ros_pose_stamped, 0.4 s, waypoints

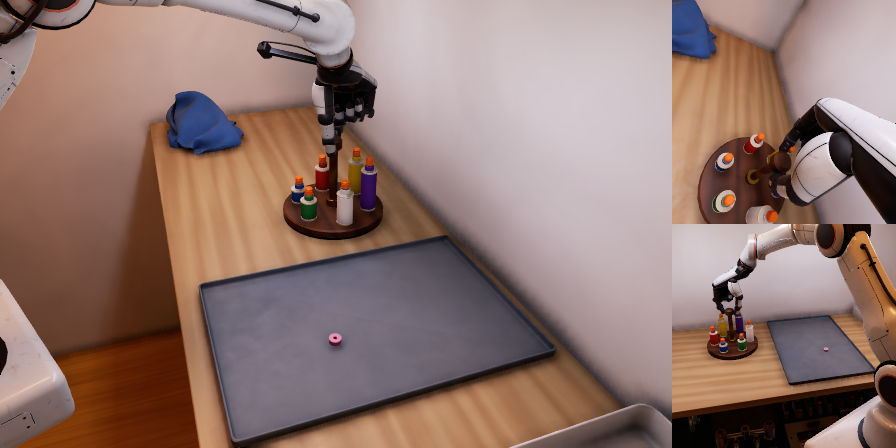R 804 65 172, 0 0 -100, 84 54 -1, 21, tips 19 37 176, 23 96 178, 10 63 99, -14 59 88, -31 58 79. Base. Camera 112 -676 603, 58 62 -53, 73 -68 1
pose: {position: {x: 0.8042, y: 0.0648, z: 0.1715}, orientation: {x: -0.482, y: -0.876, z: 0.003, w: 0.001}}
gripper: {position: 0.0214}
thumb: {thumb_x: 0.0194, thumb_y: 0.0365, thumb_z: 0.1762}
index: {index_x: 0.0228, index_y: 0.0957, index_z: 0.1776}
middle: {middle_x: 0.0096, middle_y: 0.0628, middle_z: 0.0985}
ring: {ring_x: -0.0142, ring_y: 0.0591, ring_z: 0.0879}
little: {little_x: -0.0309, little_y: 0.0583, little_z: 0.0790}
base: {forward: 0.0000, left: 0.0000, turn_left: 0.000}

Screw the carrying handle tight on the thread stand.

pose: {position: {x: 0.8043, y: 0.0651, z: 0.1706}, orientation: {x: -0.482, y: -0.876, z: 0.003, w: 0.001}}
gripper: {position: 0.0038}
thumb: {thumb_x: -0.0004, thumb_y: 0.0495, thumb_z: 0.1762}
index: {index_x: 0.0425, index_y: 0.0833, index_z: 0.1772}
middle: {middle_x: 0.0095, middle_y: 0.0627, middle_z: 0.0978}
ring: {ring_x: -0.0142, ring_y: 0.0591, ring_z: 0.0882}
little: {little_x: -0.0312, little_y: 0.0584, little_z: 0.0782}
base: {forward: -0.0002, left: 0.0001, turn_left: 0.000}
